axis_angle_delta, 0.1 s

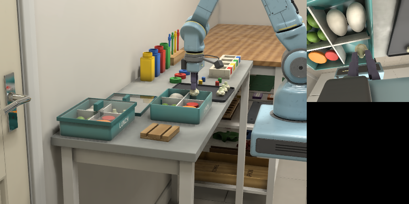R 407 -6 82, -1 0 -100, -1 -100 0, 16. Base. Camera 54 1686 516, 27 -92 -28, -96 -28 0

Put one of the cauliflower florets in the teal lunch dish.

position: 0.2 0.0 -2.5; rotation: -0.15 -0.84 -0.52 0.1; gripper: 1.5
